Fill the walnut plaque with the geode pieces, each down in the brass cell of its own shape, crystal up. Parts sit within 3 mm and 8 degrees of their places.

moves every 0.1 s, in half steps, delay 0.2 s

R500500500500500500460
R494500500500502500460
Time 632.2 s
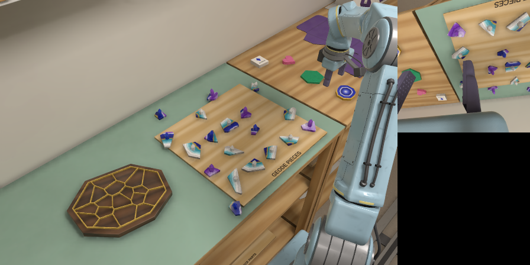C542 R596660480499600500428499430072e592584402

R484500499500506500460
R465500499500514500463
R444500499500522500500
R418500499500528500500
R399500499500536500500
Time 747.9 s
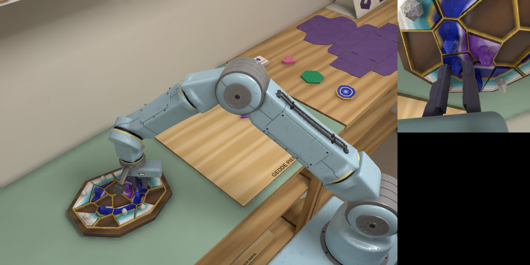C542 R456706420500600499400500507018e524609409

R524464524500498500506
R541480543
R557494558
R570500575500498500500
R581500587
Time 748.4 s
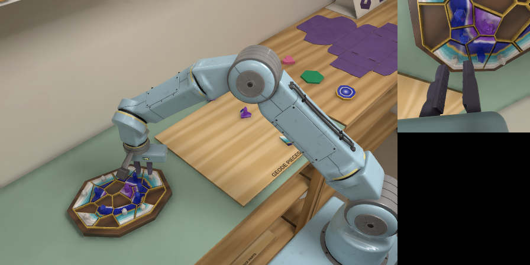C542 R461696426499600499400499506024e531603411

R588500593501498498500
R586500591501496498500e556482549
R586500591
R588500593500498500500
R588500591500496500500
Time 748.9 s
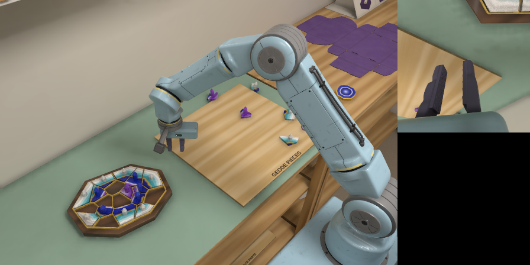C542 R483696449500600499400500504024e544596423

R588500591
R584500590501498498500
R584500590501498498500
R586500593500498500500
R586502591500498500500e553514544
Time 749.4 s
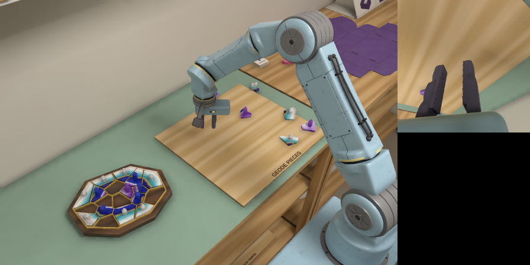C542 R507695474500600499400500501024e559595434

R584506590500496500500e550518546
R580512585e543522541
R571516573e536524539
R556518560503498499500e529524533
R537516541
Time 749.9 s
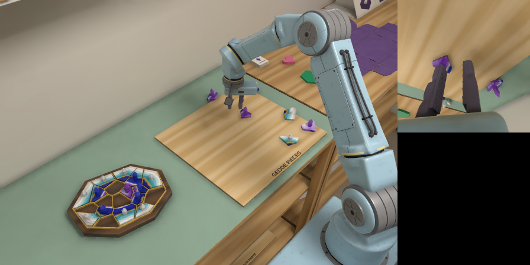C542 R530697499500600499400500498024e572599446

R522512524
R511506512
R503502503
hold
hold
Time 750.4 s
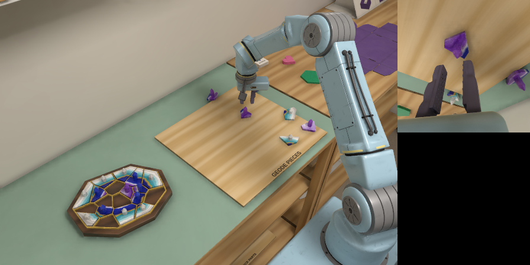C542 R539701509500600500400500497024e577603452

R501510498498502499500
R499522497
R499530497497502501500
R501534498
R502534501
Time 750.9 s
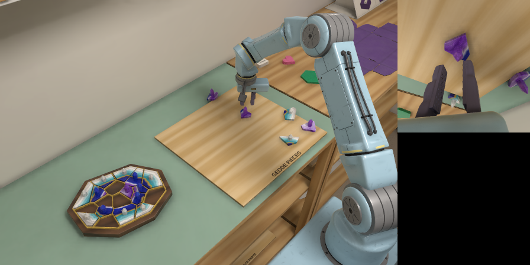C542 R539703509500600499400500498024e577604453

R500528500
R500520500
R503514499500500500483
hold
R504500501
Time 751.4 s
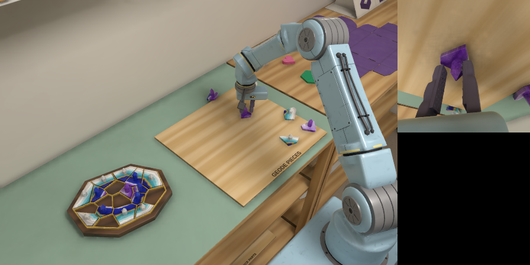C542 R540711509500600499400500499024e576608456

hold
hold
hold
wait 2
R500488500
R499472497
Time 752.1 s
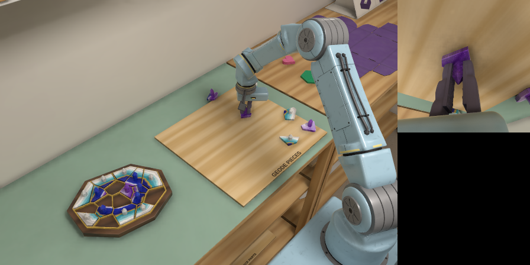C542 R540712509500600499400500499012e576609456

R494454494500498500500
R487444487500494500500
R473440474500488500500
R455446456500482500500
R436462439501474498500
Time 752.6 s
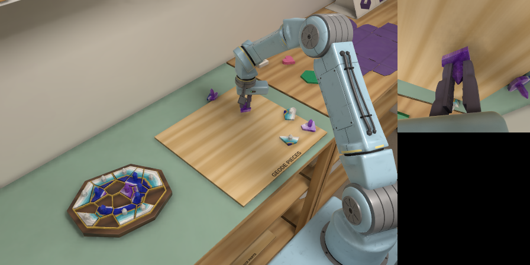C542 R539702507500600499400500497012e576604452

R421478424501466498500
R413492417500462500500
R408498414497462501500e463494478
R407500411498462499500e461498479
R407500411500460500500
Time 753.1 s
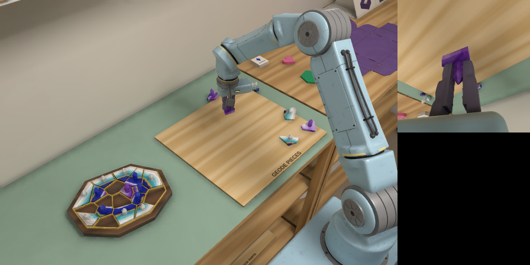C542 R521693490500600499404500471012e569596442

R409500412500460500500
R408500414500462500500
R406500413499462502500
R406500413499462502500
R408500414500462500500
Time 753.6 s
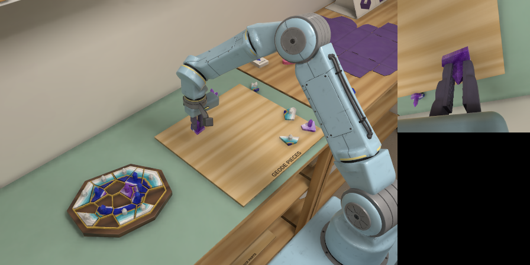C542 R495693466501600499422500438012e556597435

R409500412500462500500
R407500411502460501500e442530473
R408500414501462503500
R406500413499462502500
R407500411500462500500
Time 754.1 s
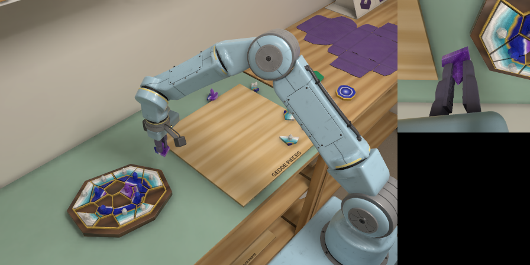C542 R470693442501600500450500414012e540603427

R410502414500462500500
R414506420500464500500
R426510430499470502500
R437514440499474502500
R460514462500482500500
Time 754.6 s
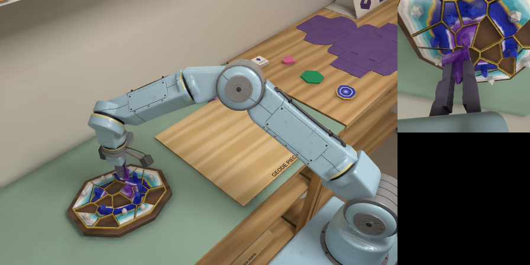C542 R445694418501600500484500401012e522616416

R476512477500490500500
R490506491
hold
R500500500
hold
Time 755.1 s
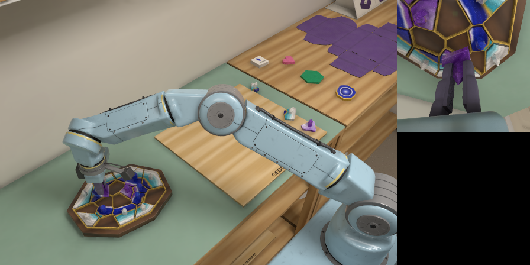C542 R435697408501600500498500400012e514625408

R500502500
R499510502
R499522502
R497534501
R498540499
R500534500
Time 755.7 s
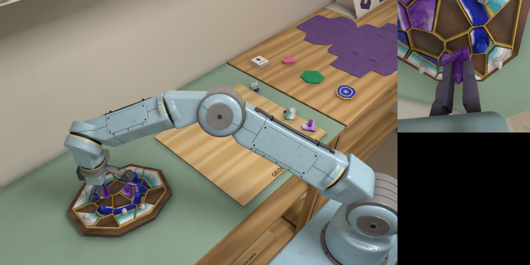C542 R434700408501600499498499400012e513626409

R500526500
R500520500
R500514500
R500508500
R500508500498500499510
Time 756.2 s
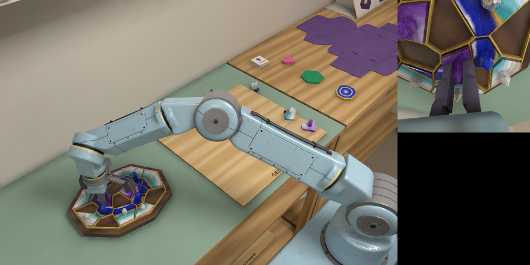C542 R434708408500600499498499400012e512630409

R498504499498500499506
R498502499500500500500
R500500500
hold
hold
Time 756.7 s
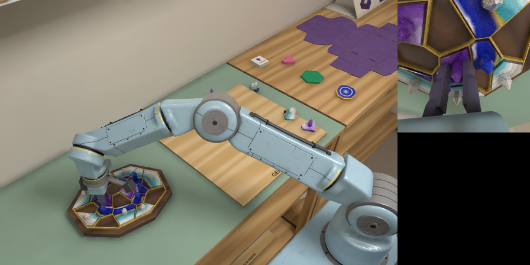C542 R434709408501600499498499400018e511631410

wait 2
R501488498e503496505
R501474496
R501458498
R502450501
R508452513
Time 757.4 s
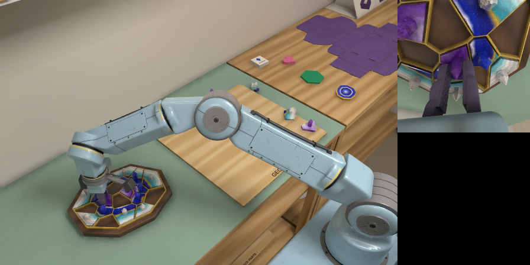C542 R434706408501600499498499400018e512629410

R517462531500502500506
R530480552499504502500
R543494569499504502500
R556500587497506501500
R561500597497508503500
